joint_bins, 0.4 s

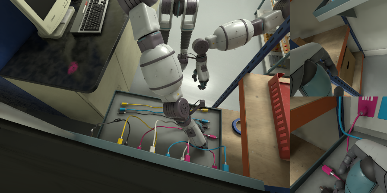R joints 92 -4 -146 45 12 16 159, 820 180 802, -27 50 -82, 95 27 -15, 5, tips 24 39 133, 27 76 135, 9 54 93. L joints 43 47 -86 115 2 -85 110, 454 177 702, 0 0 -100, -88 -48 0, 16, tips 24 -32 133, 25 -84 135, 9 -54 93. Torso joints 555. Base. Camera 1015 -30 1539, -45 -14 -88, -15 99 -7

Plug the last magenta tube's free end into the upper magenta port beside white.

127 129 132 126 119 128 134 0 128 133 128 129 122 128 128 129 128 128 128 128 128 128 128 128 36 128 128 128 128 128 128 128 128 128 128 128 128 128
